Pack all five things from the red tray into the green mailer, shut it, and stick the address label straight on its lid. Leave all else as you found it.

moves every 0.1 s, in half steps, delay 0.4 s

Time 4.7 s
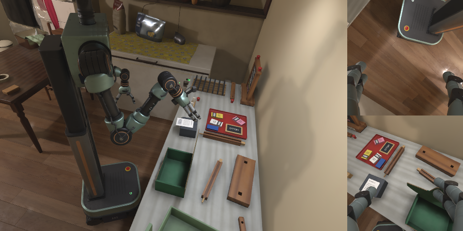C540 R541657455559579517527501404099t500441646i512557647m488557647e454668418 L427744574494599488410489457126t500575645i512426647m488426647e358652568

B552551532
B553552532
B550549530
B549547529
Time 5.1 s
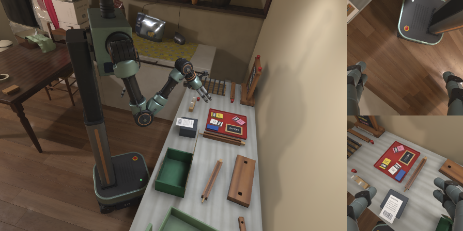C540 R558657495557579522535500406099t500441646i512557647m488557647e475668450 L434744603495599487415489449126t500575645i512426647m488426647e366652591

B546545528
B545544527
B541540525
B537535522
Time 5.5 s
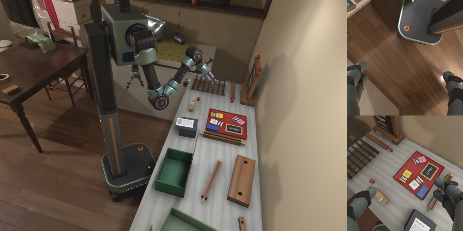C540 R572657537555579527544500410099t500441646i512557647m488557647e493668483 L438744633496599487420489441126t500575645i512426647m488426647e371652614

B533532520
B529528517
B525524515
B519518512
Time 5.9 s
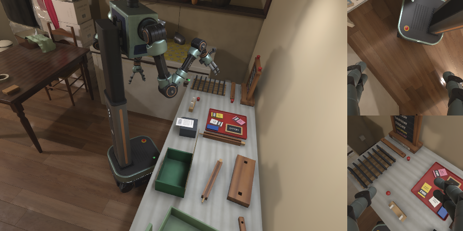C540 R580657572553579531551500414099t500441646i512557647m488557647e506668513 L439744657497599486424489435126t500575645i512426647m488426647e374652634

B514513509
B509508505
hold
hold
